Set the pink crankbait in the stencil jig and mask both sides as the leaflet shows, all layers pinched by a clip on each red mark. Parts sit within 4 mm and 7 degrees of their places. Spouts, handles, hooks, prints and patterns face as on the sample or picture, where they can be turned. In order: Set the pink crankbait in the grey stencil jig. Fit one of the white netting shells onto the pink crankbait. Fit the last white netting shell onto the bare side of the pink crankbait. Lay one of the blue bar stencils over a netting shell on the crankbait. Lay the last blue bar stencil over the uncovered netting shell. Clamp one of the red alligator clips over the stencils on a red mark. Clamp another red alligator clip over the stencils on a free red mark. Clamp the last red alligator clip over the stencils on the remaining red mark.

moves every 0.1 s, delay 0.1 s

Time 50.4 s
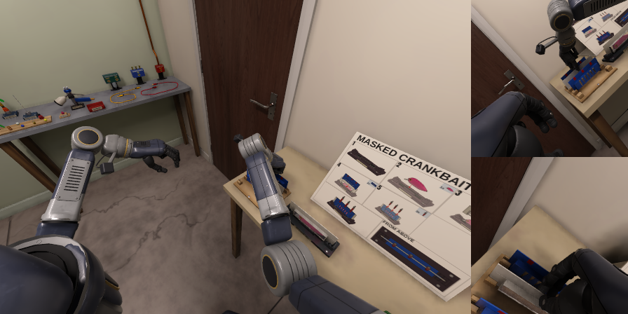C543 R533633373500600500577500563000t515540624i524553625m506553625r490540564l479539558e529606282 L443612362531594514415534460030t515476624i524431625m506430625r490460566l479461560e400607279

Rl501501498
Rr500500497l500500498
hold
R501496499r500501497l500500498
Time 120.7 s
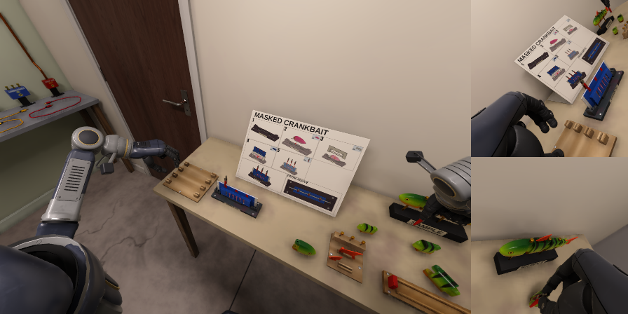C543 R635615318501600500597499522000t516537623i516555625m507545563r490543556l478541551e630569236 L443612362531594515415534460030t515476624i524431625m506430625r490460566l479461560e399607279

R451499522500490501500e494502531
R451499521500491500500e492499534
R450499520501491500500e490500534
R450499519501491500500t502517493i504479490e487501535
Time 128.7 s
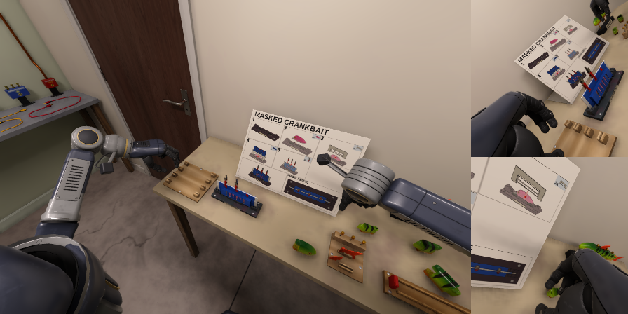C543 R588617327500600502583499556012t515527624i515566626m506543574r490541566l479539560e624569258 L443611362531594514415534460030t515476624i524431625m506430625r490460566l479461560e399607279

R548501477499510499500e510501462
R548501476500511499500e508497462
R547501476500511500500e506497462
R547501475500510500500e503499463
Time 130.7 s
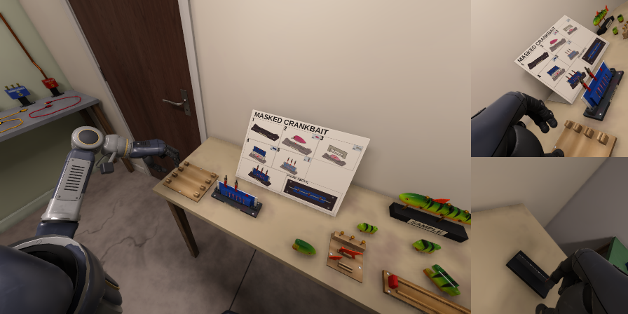C542 R688621268500600500598500482012t515527624i515566626m506543574r490541566l479539560e625569202 L443611362531594515415534460030t515476624i524431625m506430625r490460566l479461560e399607280

R530500473500508500500e501498503
R520500481500505500500e502497504
R510500490e501497502
Re501501502
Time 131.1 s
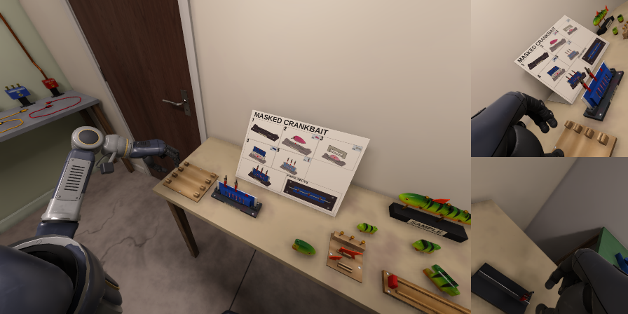C542 R701622256499600500596501470012t515527624i515566626m506543574r490541566l479539560e625569203 L442611362531594515415534460030t515476624i524431625m506430625r490460566l479461560e399607280

hold
hold
hold
hold
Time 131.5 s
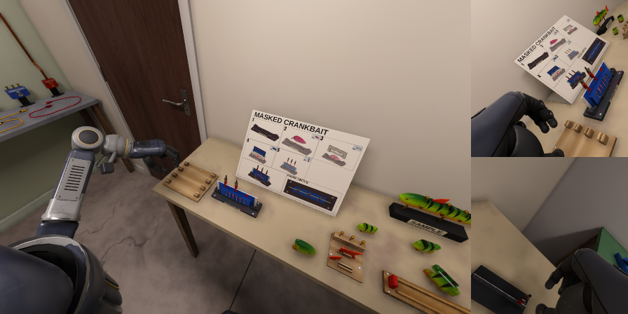C542 R702622256500600500595500470012t515527624i515566626m506543574r490541566l479539560e625569203 L443611362531594515415534460030t515476624i524431625m506430625r490460566l479461560e399607280

R498499499
hold
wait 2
R500505503
R501512505
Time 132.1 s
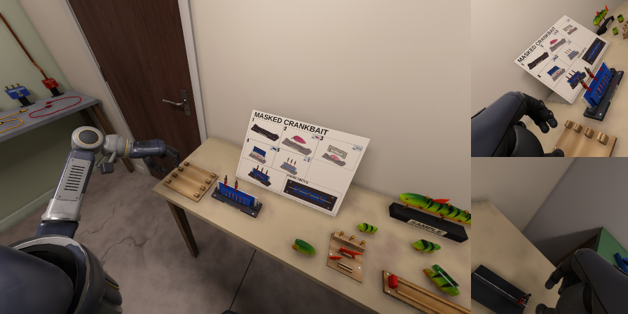C542 R702621256500600500595500470012t515527624i515566626m506543574r490541566l479539560e625569203 L443611362531594515415534460030t515476624i524431625m506430625r490460566l479461560e399607280

R501517505
R500518504
R500516502
R499513500e500503502
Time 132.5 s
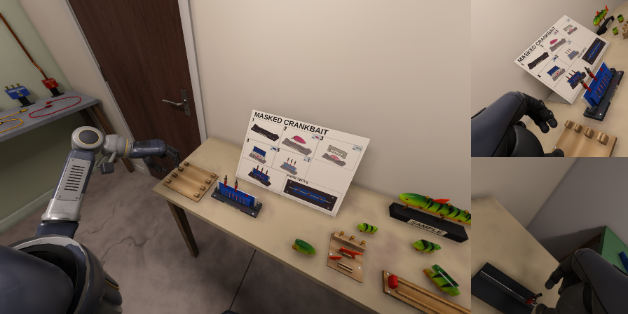C542 R703628258500600500595500470012t515527624i515566626m506543574r490541566l479539560e625573205 L443611362531594515415534460030t515476624i524431625m506430625r490460566l479461560e399607280

R499509499
R500506499
hold
hold
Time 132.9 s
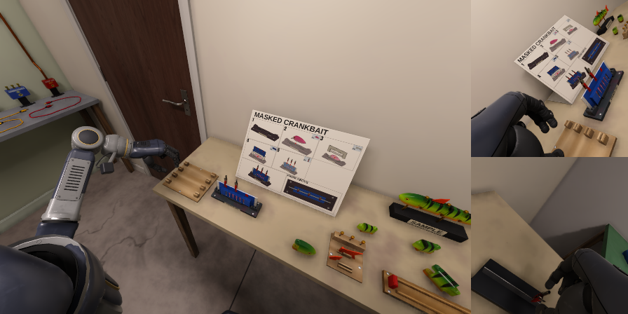C542 R703633258500600500595500470012t515527624i515566626m506543574r490541566l479539560e625575206 L443611362531594515415534460030t515476624i524431625m506430625r490460566l479461560e399607280

Rt500504500i500495500
Rt500505500i501494500
Ri501494500
Rt500504500i501494500
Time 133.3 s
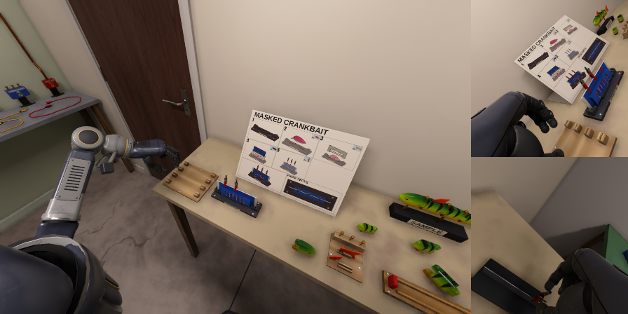C542 R703633258500600500595500470007t515530624i515563626m506543574r490541566l479539560e625575206 L443611362531594515415534460030t515476624i524431625m506430625r490460566l479461560e399607280

Rt500503500i501494500
Rt500500499i500498499
R499500499t501508497i501490496m500500498r500500499l500500499
Rt502517494i503483493m500500497r500500497l500500497
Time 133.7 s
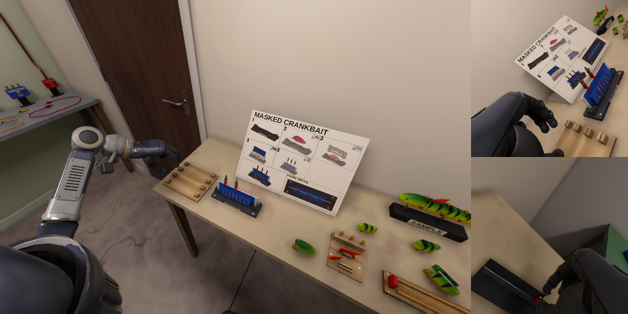C542 R703633258500600500595500470004t515532624i516559626m506543574r490541566l479539560e625575206 L443611362531594515415534460030t515476624i524431625m506430625r490460566l479461560e399607280

Rt502522492i504479491m500500497
Rm500500497r500500497l501500497
Ri503480491m500500497r500500497
Rt503517494i502480491m500500497r500500497l501501498
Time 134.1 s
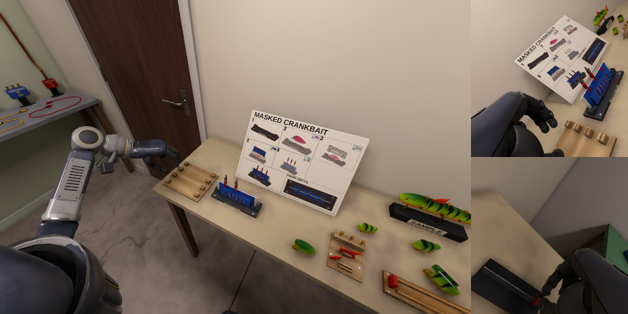C542 R703633258500600500595500470000t515537623i518556625m506543571r490540563l479539557e625575206 L442611362531594515415534460030t515476624i524431625m506430625r490460566l479461560e399607280

Rm500500497r500500497l500500498
hold
Ri503482492m500500497r500501497l500500498
hold
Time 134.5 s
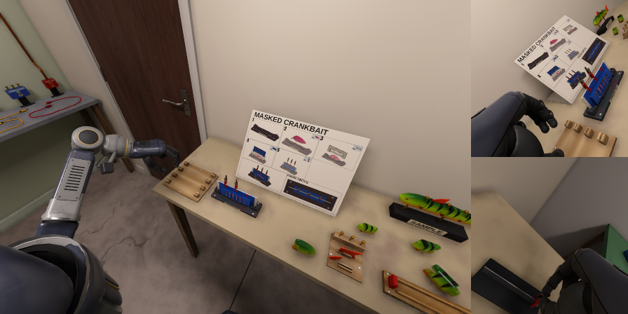C542 R703633258500600500595500470000t515537623i517555625m506544567r490540560l479540554e625575206 L443611362531594515415534460030t515476624i524431625m506430625r490460566l479461560e399607280

Rm500500497l500501498
Rt504516494i500481491m500501498r499501498
hold
Rt506516494m500501499r500501499l500501499
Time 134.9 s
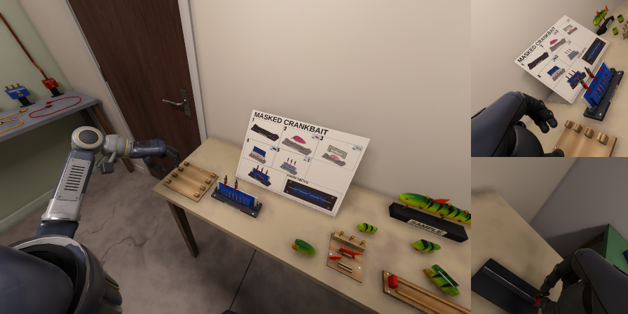C542 R703633258500600500595500470000t514538623i519555625m507544564r490541557l479541552e625575206 L442611362531594515415534460030t515476624i524431625m506430625r490460566l479461560e399607280

hold
hold
hold
R499495499
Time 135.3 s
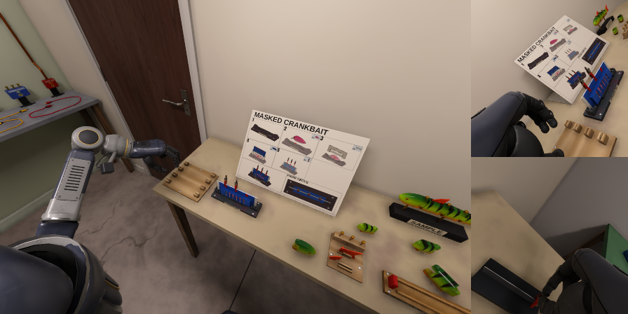C542 R703633258500600500595500470000t517537623i516555624m507545563r490542556l478541551e625575206 L443611362531594515415534460030t515476624i524431625m506430625r490460566l479461560e399607280

R499489499
R499475499
R498464501
R490464509500498500500e502482499
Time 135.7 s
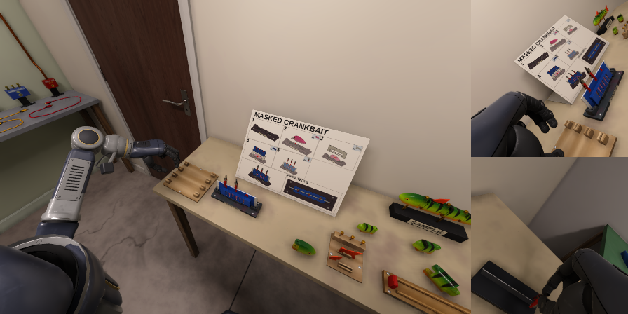C542 R703628258500600500595500470000t517537623i516555624m507545563r490542556l478542551e625573205 L442611362531594515415534460030t515476624i524431625m506430625r490460566l479461560e399607280

R481472518500495500500e502484500
R471484528500493500500e501492501
R464493535500492500500t501517494i503482492r499501500e502497505
R461497538500491500500
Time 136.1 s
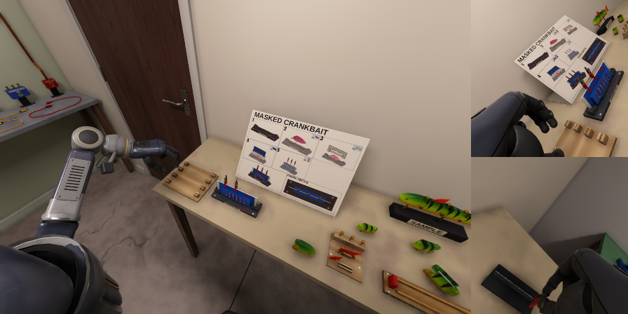C542 R695616266500600500597500476000t517537623i516555624m507545563r490542556l478542551e626567205 L443611362531594515415534460030t515476624i524431625m506430625r490460566l479461560e399607280

R461498537500490500500
R460498535500490500500t506517493i494480490e503500510
R458498534500490500500t507515494i492485493e504498514
R457498533500490500500t504508497e504499515
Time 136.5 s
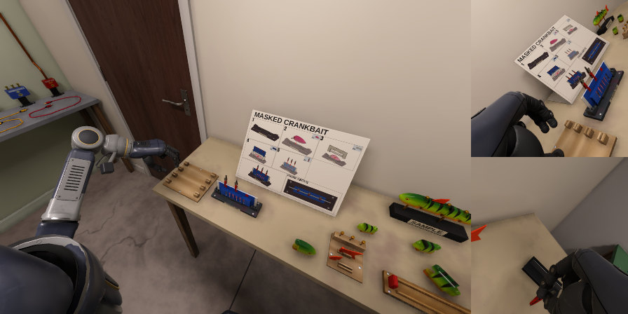C543 R678615282501600500600499491000t513547619i522544621m507545563r490543556l478542551e627567209 L443611362531594515415534460030t515476624i524431625m506430625r490460566l479461560e399607280

R456499532500490501500t505491506i497509505m500499511r500497510l501498509e504500517
R456499530500490501500t507494505i499507504e504500520
R455499530500490500500t507497504i499505503e504500520
R454499529501490500500t508500501i499500500e503501523
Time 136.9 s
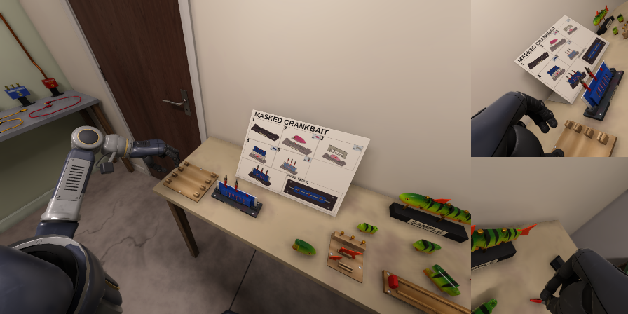C542 R659615297501600500600499506000t508544622i517548624m507543571r490540564l479539558e629566216 L443611362531594515415534460030t515476624i524431625m506430625r490460566l479461560e399607280

R465498521500493500500t508509497i501490496m500500498r500501498l500500498
R484499509500497501500t508506499i501494498m500500497r500500497l501500497
Rt507499501i501501501m500500497
Rm500500497r500500497l500500498
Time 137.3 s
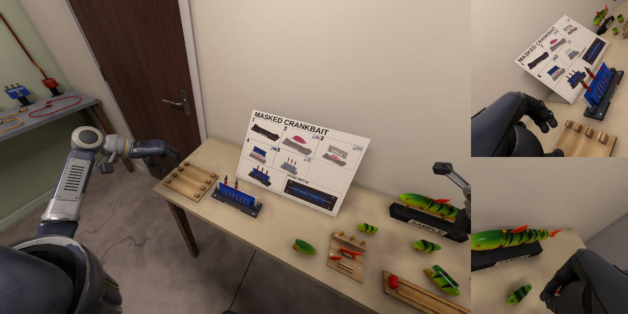C543 R645615306501600500599499516000t508546622i518546624m507544572r490540564l479539558e630567223 L443611362531594514415534460030t515476624i524431625m506430625r490460566l479461560e399607279

R500500499t506496502i500505502r500501498
Rm500500501r500501501l500500501
Rt505498501i500504501m500500503r500500503
Rt505502499i501500500m500500502r500500501
